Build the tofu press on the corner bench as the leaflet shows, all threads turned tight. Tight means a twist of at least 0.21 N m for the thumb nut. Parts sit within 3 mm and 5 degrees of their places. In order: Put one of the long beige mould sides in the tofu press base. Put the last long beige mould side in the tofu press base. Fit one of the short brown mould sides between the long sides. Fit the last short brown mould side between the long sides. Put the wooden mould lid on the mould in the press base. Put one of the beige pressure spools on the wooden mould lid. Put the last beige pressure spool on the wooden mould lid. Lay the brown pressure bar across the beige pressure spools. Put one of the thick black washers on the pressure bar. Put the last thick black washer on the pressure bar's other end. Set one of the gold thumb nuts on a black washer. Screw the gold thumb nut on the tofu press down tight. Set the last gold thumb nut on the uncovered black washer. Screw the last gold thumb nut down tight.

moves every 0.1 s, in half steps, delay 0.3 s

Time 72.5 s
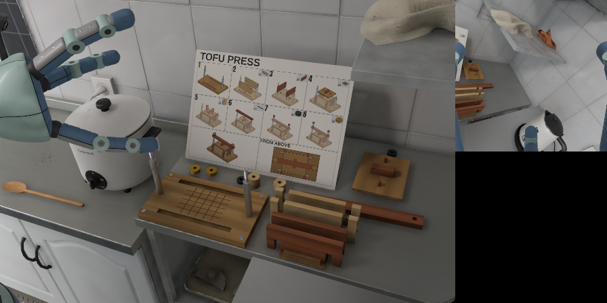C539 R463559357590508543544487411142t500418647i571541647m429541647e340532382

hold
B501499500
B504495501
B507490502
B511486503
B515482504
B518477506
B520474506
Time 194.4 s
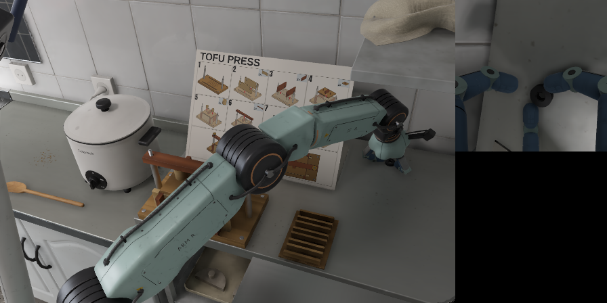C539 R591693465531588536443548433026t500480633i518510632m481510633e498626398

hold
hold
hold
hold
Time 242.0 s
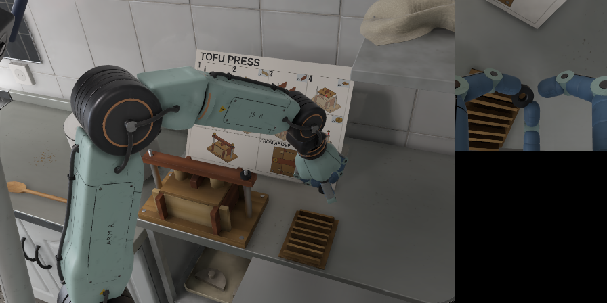C539 R538673425529594519587482454022t500480632i514508630m483511632e451578372

R413462535499482504500t500507497i497499499m506493496
R411462533499482504500m506492496
R408464530501484504500
R409466526501484504500
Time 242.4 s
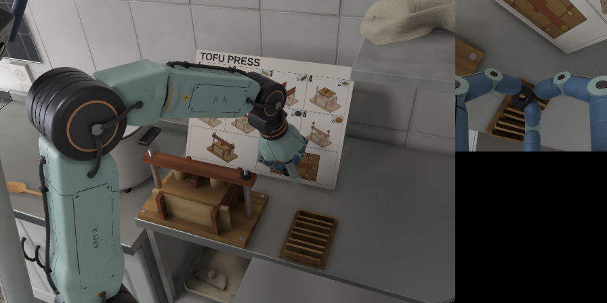C539 R518665433526594522592482466019t500480632i512506629m484511632e441575366

R408470522501482504500
R404472521501482504500
R403476516501484504500
R400478514501484504500
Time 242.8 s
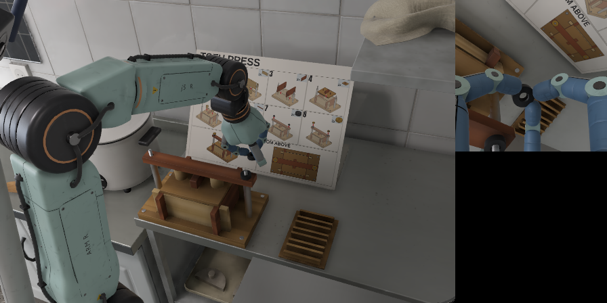C539 R499657440522594525596484478017t500480633i509506628m484512632e434573358

R399482509501484502500
R399486507504482501500
R399490507504484501500
R399494507502484500500
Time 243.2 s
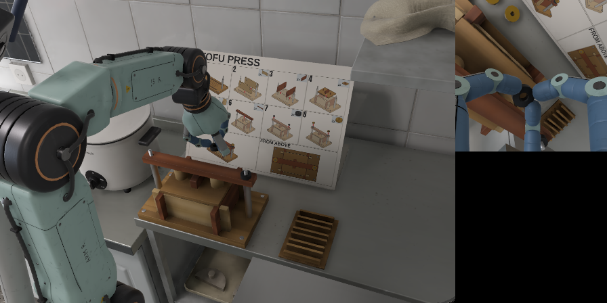C539 R478651443517595528598486490017t500480633i509506628m484512632e432573348

R408498505502486499500
R420500506503488497500
R437504505503490497500
R455504505t500506497i501501501m504492497
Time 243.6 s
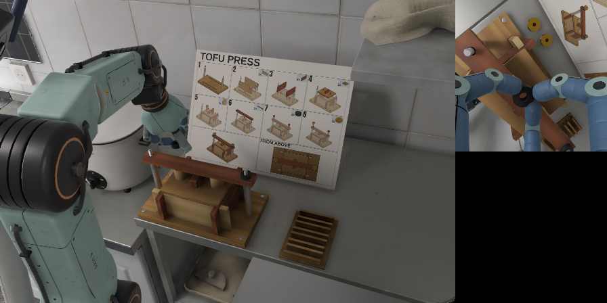C539 R456649445514594531599485501017t500480633i509506628m484512632e437574340

R477502502500496500500t500505497i502501501m503492497
R491500502500498500500t500503498i504502502m501494498
hold
R500500500m502495498
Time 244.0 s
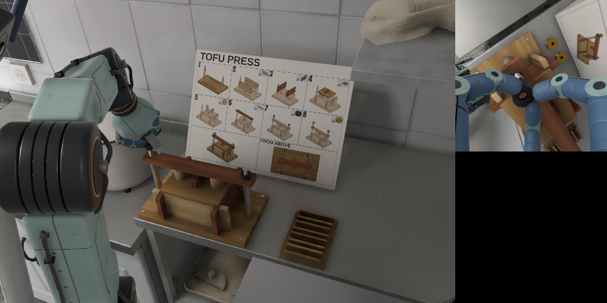C539 R442649446515593534598482507017t500480633i509506629m484512633e443575339

hold
R501502504
R502504509
R503506511500500498500
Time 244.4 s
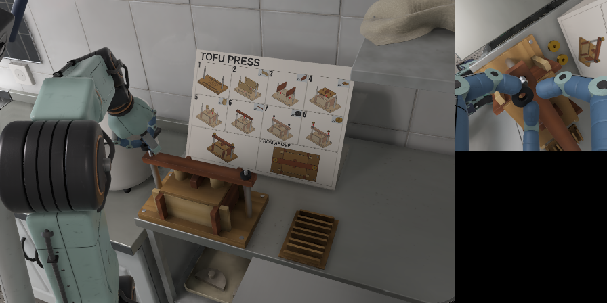C539 R441649446515593534598482508021t500480633i513507630m482510633e443575340

R504506509
R502506509500500498500
R500508506
R500508502
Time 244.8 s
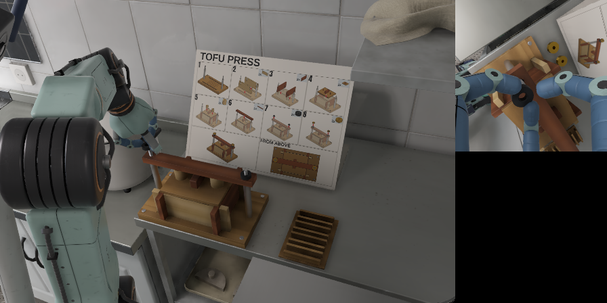C539 R441650447515593534598481508021t500480633i513508630m482511633e443574341

R500508500
R500510500
R500510500
R500510500
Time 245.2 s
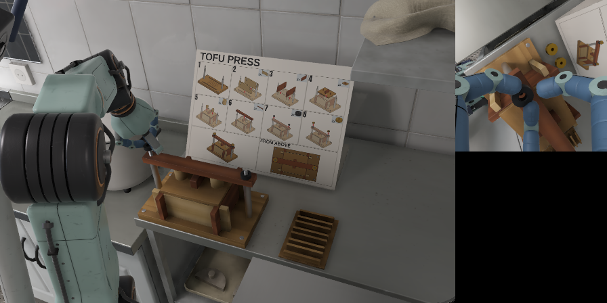C539 R441651449516592535598480508021t500480633i513508630m482511633e443574343

R500510500m504495497
R500510500m503496497
R500508500
R500510500
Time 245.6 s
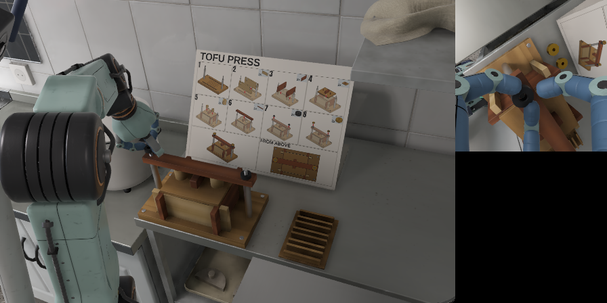C539 R441653449516592535598480508021t500480633i513508630m482511633e442574343

R500510500
R500510500
hold
hold
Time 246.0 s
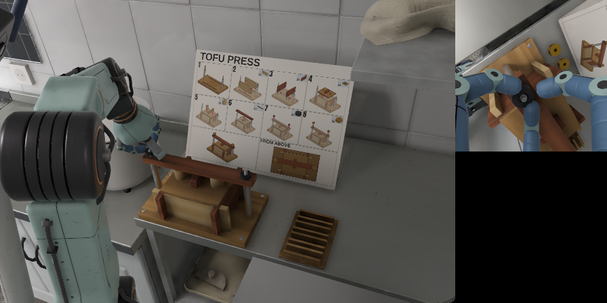C539 R441656449516592535598480508021t500480633i513508630m482511633e442574344

Rm503496498
Rt500501499m501498499
Rt500499500m499500500
Rt500497500i503502500m497501500
Rt500495500i505503500m496503500
